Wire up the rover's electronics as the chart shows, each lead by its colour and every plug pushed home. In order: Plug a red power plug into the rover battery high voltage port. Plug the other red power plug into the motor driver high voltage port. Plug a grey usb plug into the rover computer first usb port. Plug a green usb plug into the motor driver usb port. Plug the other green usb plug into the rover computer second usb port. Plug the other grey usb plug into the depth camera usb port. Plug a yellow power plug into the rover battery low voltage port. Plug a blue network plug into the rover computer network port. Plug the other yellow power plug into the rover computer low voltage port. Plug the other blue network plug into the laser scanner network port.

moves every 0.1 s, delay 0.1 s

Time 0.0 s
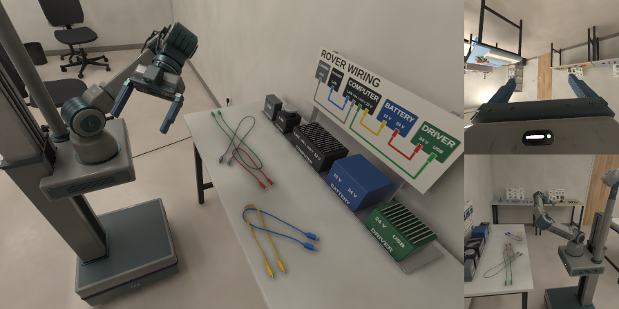C542 R454576360468549419595511469110e441577484

hold
B500500497
B500500490
B500500479
R500500499 B500500466
B500500456
B500500446
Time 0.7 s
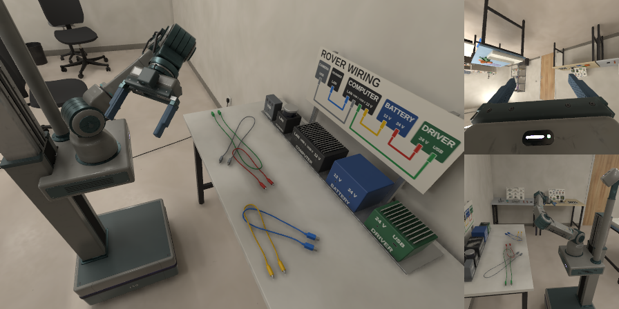C542 R449576354463549421592511463110e446577477

B500500439
R499500499 B500500432
B500500426
B500500420
B500500416
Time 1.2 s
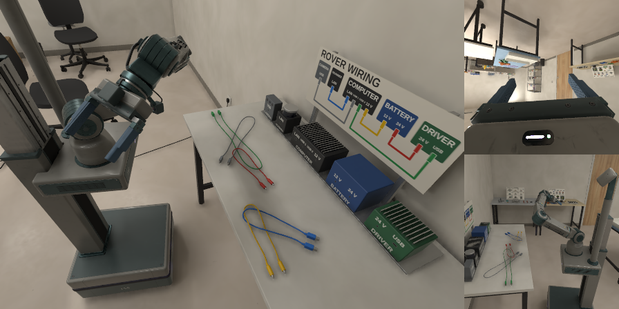C542 R430576335446549432581511443110e456577455

B500500414
B500500414
B500500415
B500500417
B500500421
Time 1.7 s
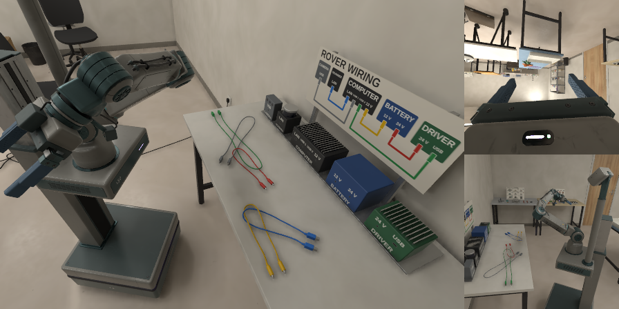C542 R401576319428549451561511421110e461577426

B500500426
B500500433
B500500440
B500500449
B500500459
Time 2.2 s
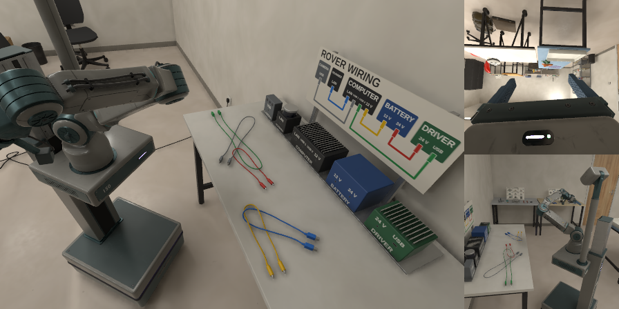C542 R375576313418549470540511409110e459577403

R501500500 B500500470
B500500481
B501500492
R501500501 B506500498
B518500501
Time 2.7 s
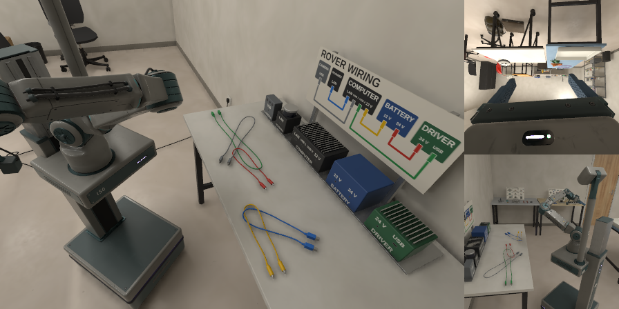C542 R366576312416549476533511406110e458577397

B533500501
B547500501
B557500501
B563500501
B564500501
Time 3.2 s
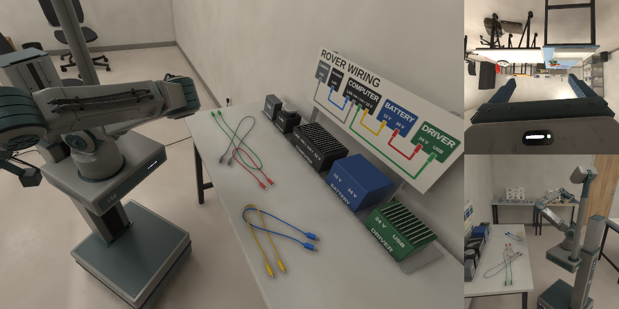C542 R385576302416549476533511406110e479577385

B562500500
B556500500
B547500500
B535500500
B521500500
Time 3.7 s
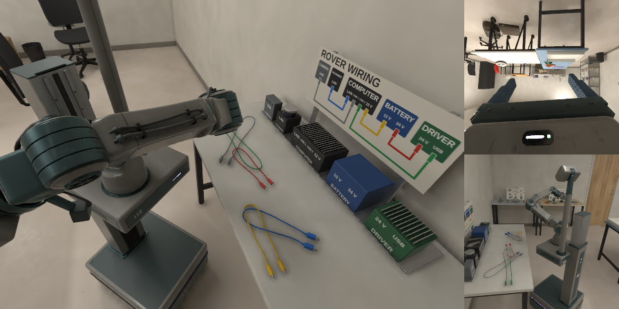C542 R410577287416549476533511406110e502577372

B508500502
B502500509
B503500519
B506500532
R502500499 B509500543
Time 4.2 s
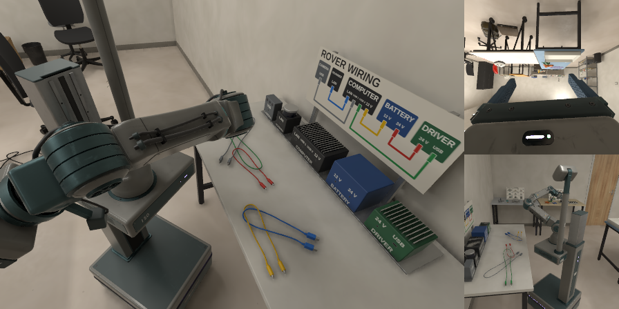C542 R417576285417549474536511407110e506577374

R501500500 B511501552
B514501560
B516501567
B517501574
B517501579
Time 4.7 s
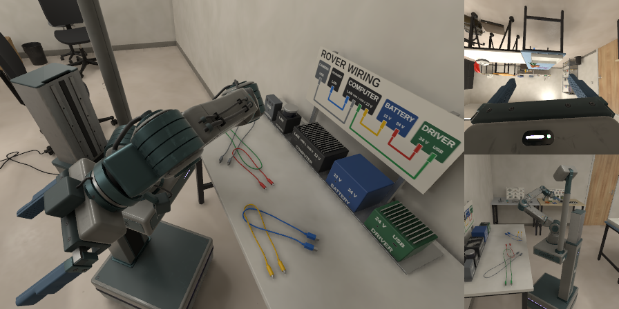C542 R446577287424549457554511416110e515577393

R501499501 B518502583
B519502585
B520502586
B519502584
B519502582
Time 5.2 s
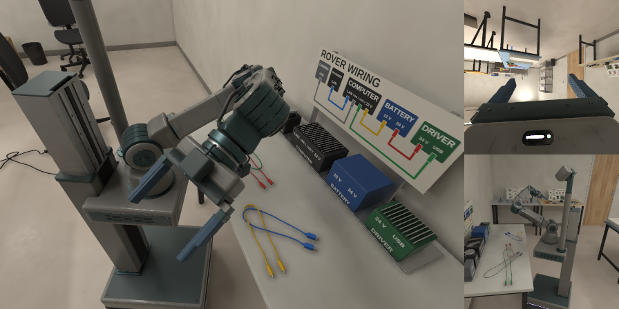C542 R486576299440549437576511436110e520577422

B518502578
B517501573
B515501566
R499500499 B513501558
B511501550
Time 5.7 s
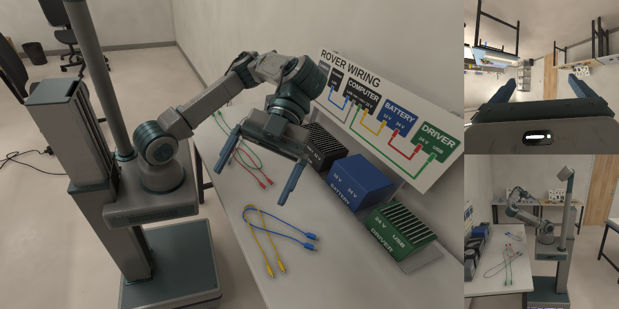C542 R516576320458549423590511458110e518577446

R499500499 B509501540
B506501530
R499500499 B504501519
hold
hold
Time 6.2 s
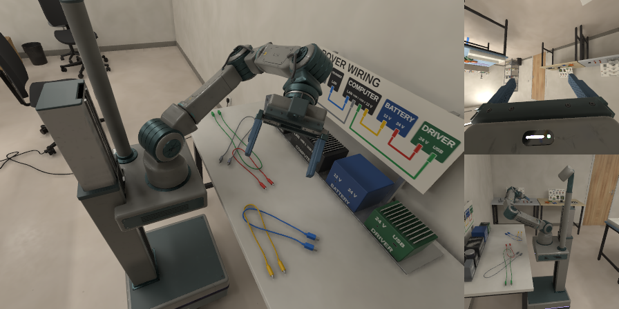C542 R527576331468549419594511469110e516577455

hold
hold
hold
hold
R500502500 B500500500
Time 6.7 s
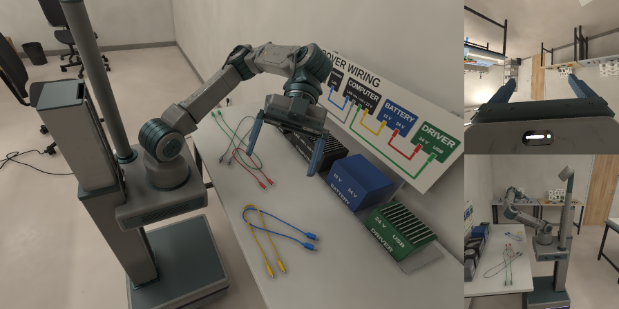C542 R527576330467549419594511469110e516577454

R500507500e500507500
R500514500e500515500
R500522500e500521500
R500527500e500523501
R500526500e500523501
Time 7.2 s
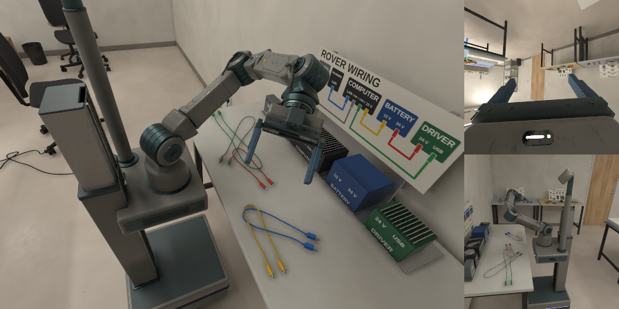C542 R527585330467549419594511468110e516584455

R500523500e500523501
R500521500e500522500
R500521500e500522500
R500521500e500521500
R500520500e500520500
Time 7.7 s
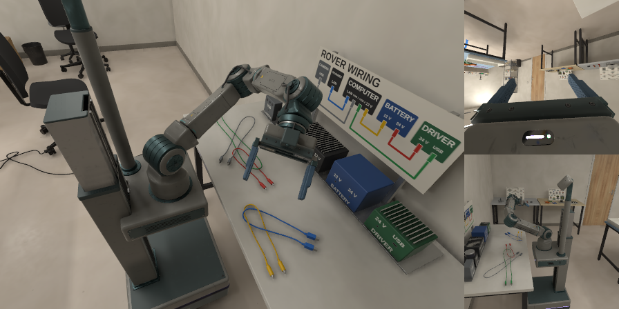C542 R527596330467549419594511469110e516596455

R500520500e500520500
R500519500e500520499
R500517500e500520499
R500511500e500516498
R500505500
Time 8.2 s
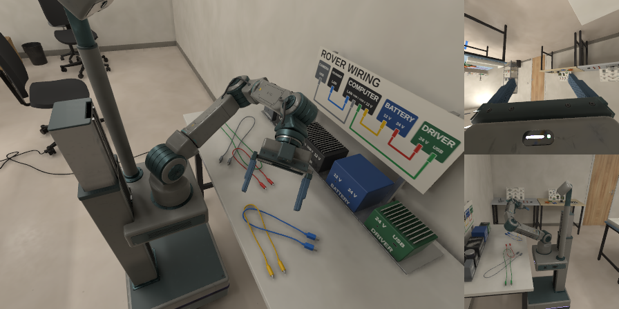C542 R527605331468549419594511469110e516606455

hold
hold
hold
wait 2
R500502499
R500504498500501499500
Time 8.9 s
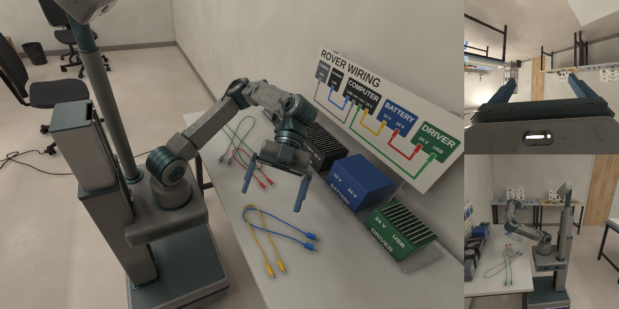C542 R527606331467549419594511469110e516606455

R500508497501503497500e500496497
R500512495501504496500e499493495
R500515494501505495500e499492494
R500519494501506494500e500493493
R500522494502507493500e500491492
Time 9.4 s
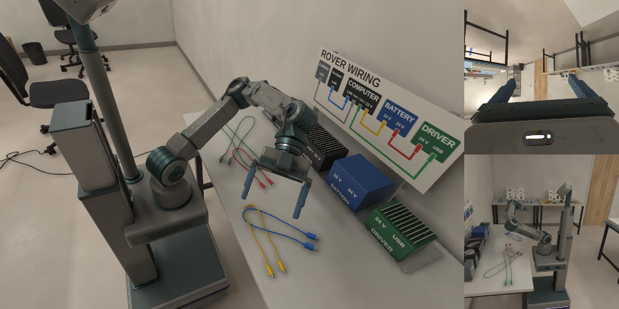C542 R527611328466552422593505463110e516604452

R500526493502508492500e500489491
R500529493502509491500e500488490
R501532495502510490500e499487489
R501534496502512489500e498486487
R501536498501513489500e497485486
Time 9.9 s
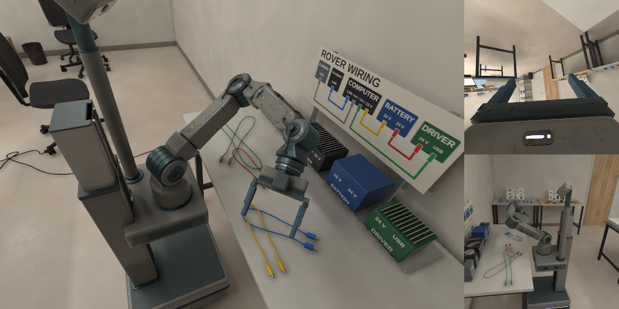C542 R528625325463560429585492449110e515598447

R501538500501513489500e496484486
R502539503501513488500e496483485
R503539506501514487500e495483484
R504540510501515487500e494482483
R505539513500516487500e493482482
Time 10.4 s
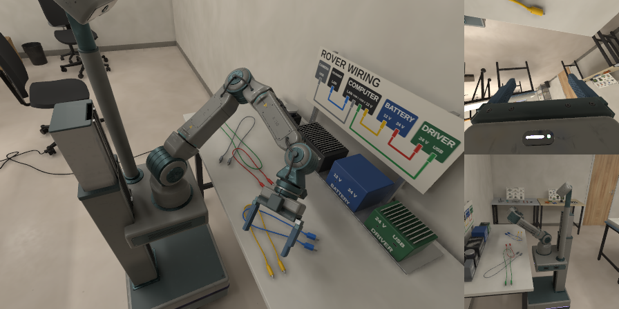C542 R529645326460569439567477430110e513590439

R506538516500517487500e492481481
R507537519500517486500e491481481
R507535523499516486500e489481481
R508532527499516486500e488481482
R509529530499517486500e487481481
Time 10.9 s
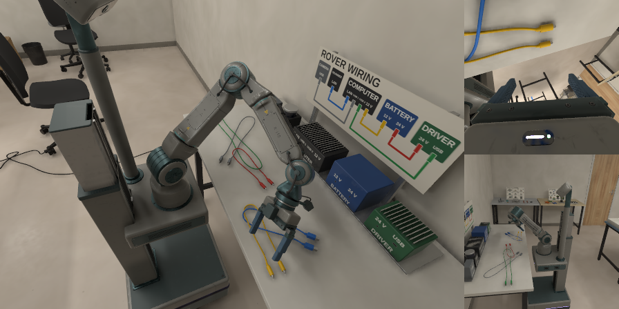C542 R532664336462577450537463415110e508581430

R510525532499517485500e486481481
R510522534499517485500e484482481
R511518537499517485500e483483482
R511514538499517485500e482484482
R511510539499517484500e481484483
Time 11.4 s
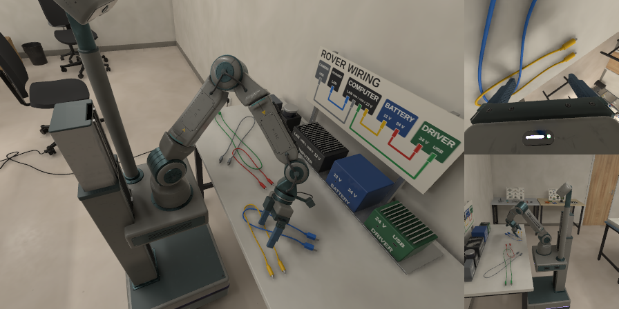C542 R537675351468584457504456410110e502573423

R512510543500517484500e482486485
R513509544500516484500e483488487
R513508544499515485500e484490490
R511505544499514485500e485492493
R509502543499513486500e486493494
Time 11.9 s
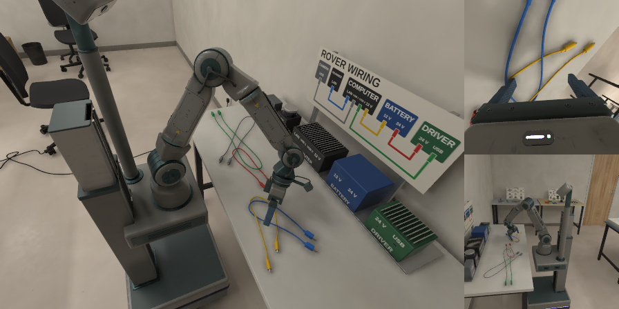C542 R543677373483592464463460416109e490564414

R507498540499513487500e486493494
R506494536500513487500e485493493
R505492535501512487500e484492494
R504491534502510487500e484493494
R503491532502510487500e484493494
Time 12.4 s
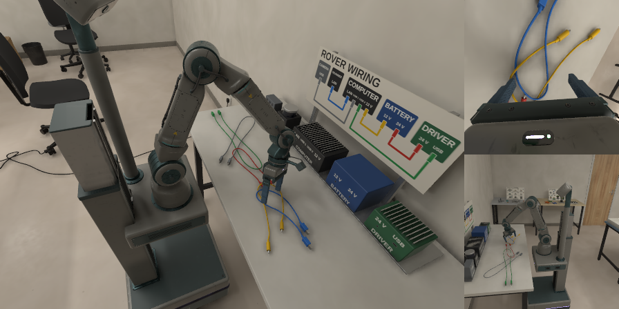C542 R547675393497594466438471427110e482561412

R502490529502509488500e485494494
R501490527503509489500e486495495
R500491525503508490500e487496496
R500491523503507491500e488497497
R500492520503505492500e490497497
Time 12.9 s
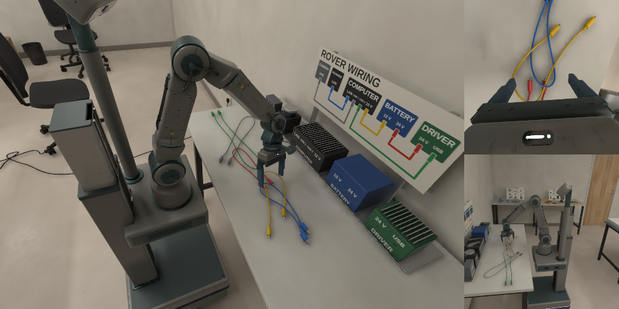C542 R548670408511594469423488437110e474558409

R499493517502504494500e491498497
R499494514502504495500
R499495511502504496500
R499496508502502496500
R499498505501501498500
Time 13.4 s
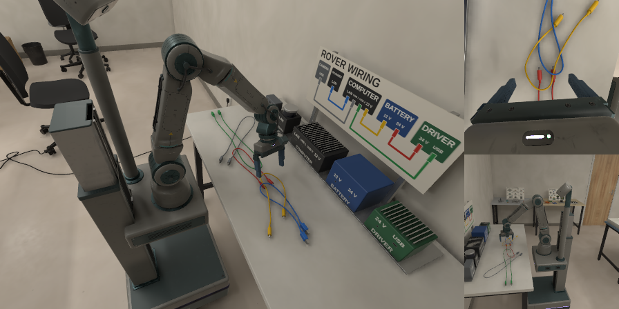C542 R547667415518594471418498443110e471557409

hold
hold
hold
R501501500500500500475
R502507499
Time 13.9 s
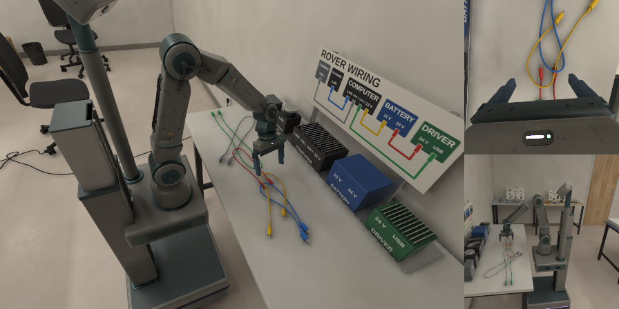C542 R547666416519594471418500443110e470557409

R503514497500500500463
R503519496
R504520496500501500474
R505520496
R504520496500500500494
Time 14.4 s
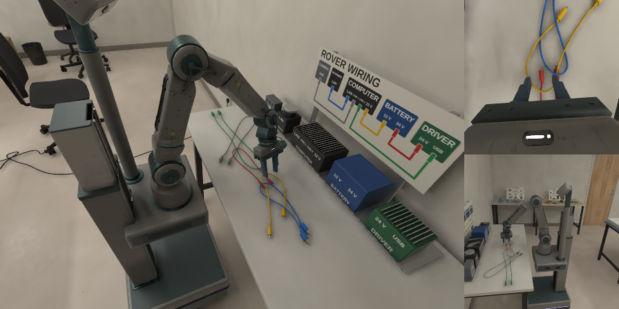C542 R549674415519594471417500444032e477559411

R503520497
R501519498500500499494
R501515499
R500510500
hold
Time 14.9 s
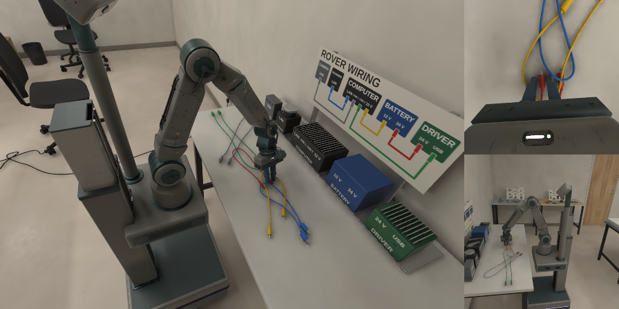C542 R550683413520594471417500444020e483562414

hold
R500504500500500501480
hold
hold
hold
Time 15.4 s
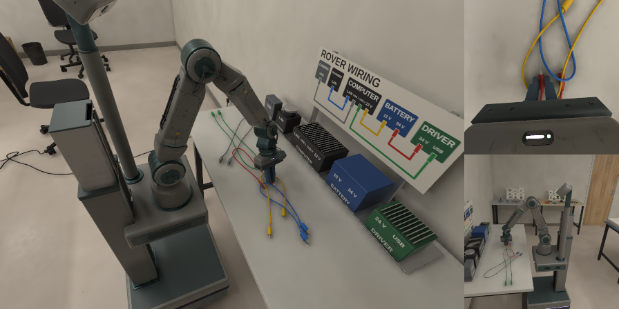C542 R550683414519594471417500444012e483562414

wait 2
R503492498500496500500
R510482494500490500500
R524478486500481500500
R537482479500474500500
R545487475500470500500
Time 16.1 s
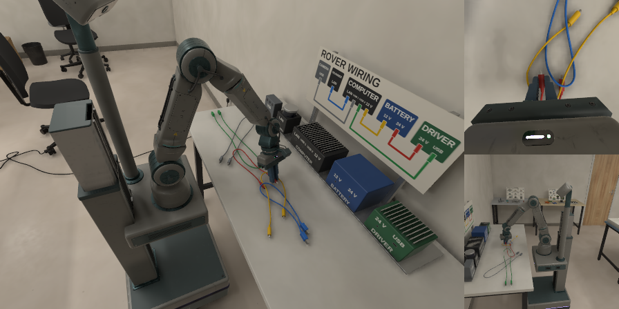C542 R554677411523594474426500433012e480560410

R546489474500468500500
R546489474500467500500e519506471
R546490474500468500500
R546490473500468499500
R545492475500468499500
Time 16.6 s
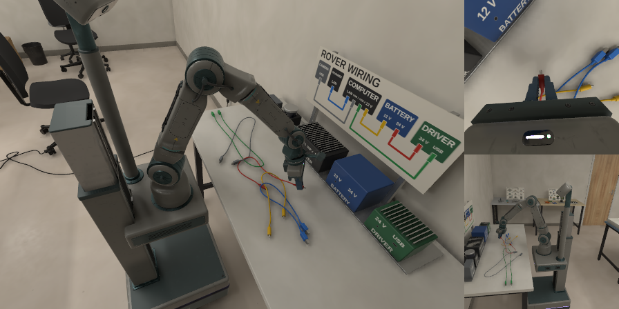C542 R580671396533594492477500403012e491564394

R543494475500469500500
R542497476500470500500
R540501481501473500500
R536505487501478499500
R530509496500486499500
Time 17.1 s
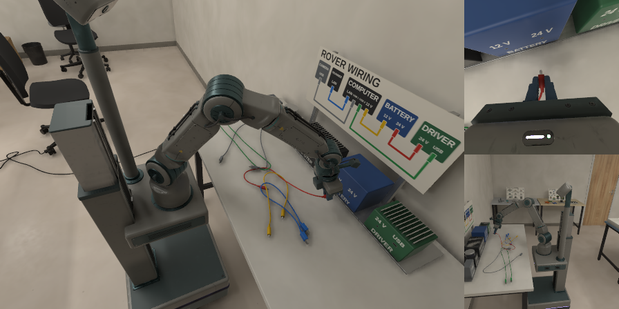C542 R601669384533594510527501404012e504576375

R522509504499492499500
R512506506
R504502502
hold
hold
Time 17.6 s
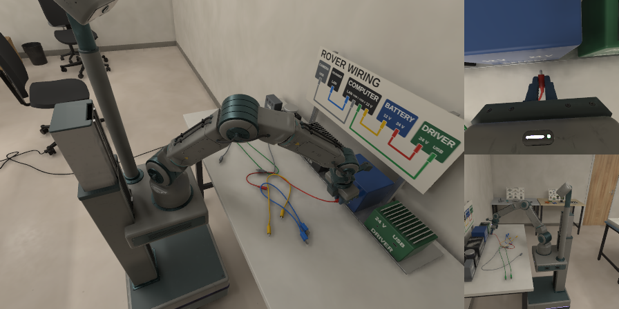C542 R609672384533594513537500407012e509580373

hold
hold
R507499502
R514498503501500499500
R516499504
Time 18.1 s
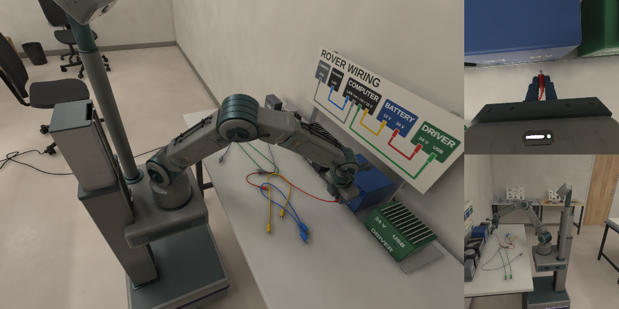C542 R610672385533594513537500407012e511582374

R512500504
R510499505
R510500505
R512499505
R513499505
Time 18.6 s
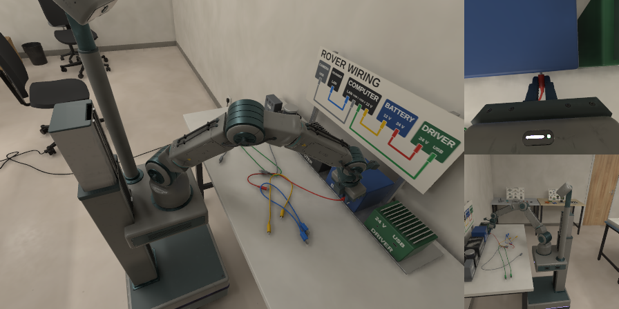C542 R615672386532594513537500407012e515585375

R512499504
R508499503
hold
hold
R504499502
R500499500
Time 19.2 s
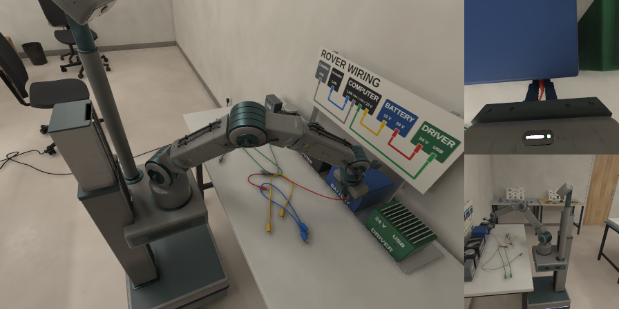C542 R616672387531594513537501407012e516586375

R499499500
R499499499500500499514
hold
hold
hold
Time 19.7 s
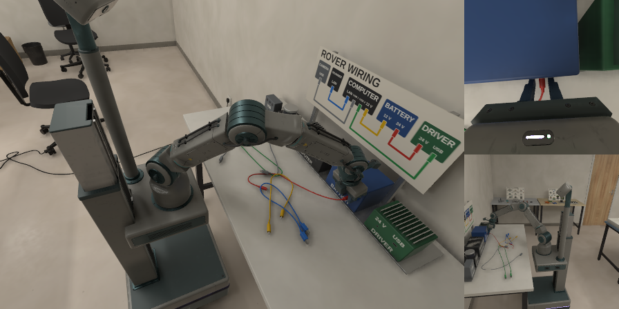C542 R616672387533593513537500407026e515585375

R498498500
R492489498500501500500
R483479498500503500500
R467478503500507500500
R454485510500512500500
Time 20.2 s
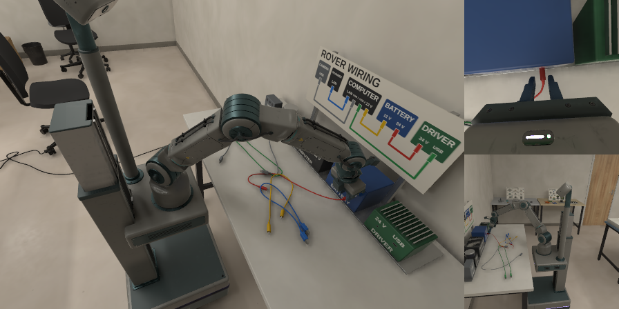C542 R609665387534593512533500405026e507578377

R446493514500516499500
R444498514500517499500
R443501514500517500500
R443503514500516500500
R444505514500516500500
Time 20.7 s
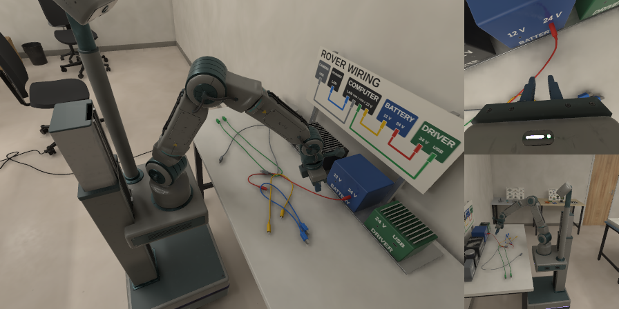C542 R584664394537593502507500400026e489564388

R444506514500517500500
R446507514500517500500
R447508514500516500500
R451511512500515500500
R454514511500514500500
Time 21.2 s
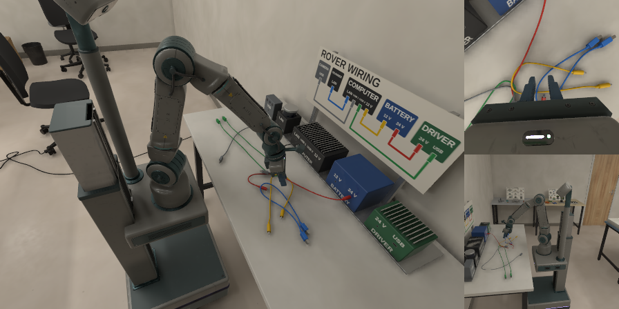C542 R556668401537592492478500402026e469557399

R462515509500512500500
R471513507500510500500
R484508504
R494504502
hold
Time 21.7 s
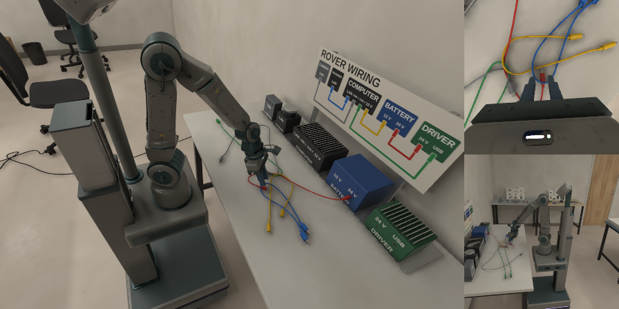C542 R541673405536592486463500407026e460555402

hold
hold
R490508503502501505500
R482517506503501508497
R484522506503501507500
